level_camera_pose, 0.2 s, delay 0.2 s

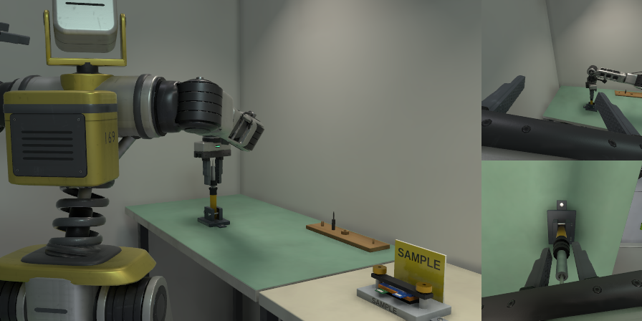R -87 253 1545, 0 100 0, -73 0 -68, 33. L -563 -160 1286, 66 8 75, 69 34 -64, 110. Base. Camera 1188, 0 12 99, 100 0 0
R478563636500600500427500432033 L359460572566508575569534436110 B500500500

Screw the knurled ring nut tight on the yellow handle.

R478563636500600500508500400033
